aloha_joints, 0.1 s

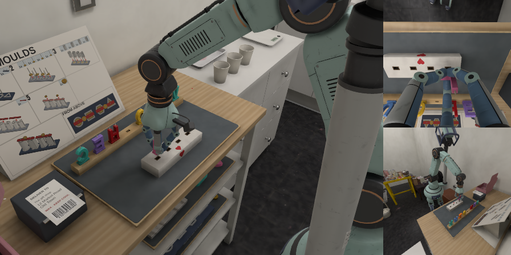R joints -26 16 106 -5 50 -48, 395 197 86, -1 0 -100, 22 98 0, 6, tips 0 -7 146, 6 2 146, -17 10 146. Torso joints 227. Base. Camera -165 550 691, 60 -49 -63, -60 -80 5
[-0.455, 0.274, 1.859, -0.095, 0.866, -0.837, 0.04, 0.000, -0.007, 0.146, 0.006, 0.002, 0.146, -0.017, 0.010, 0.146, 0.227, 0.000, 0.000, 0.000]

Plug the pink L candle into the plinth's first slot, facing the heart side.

[-0.442, 0.299, 1.826, -0.060, 0.904, -0.864, 0.00, 0.000, 0.007, 0.137, -0.012, -0.008, 0.132, 0.003, -0.002, 0.135, 0.227, 0.000, 0.000, 0.000]
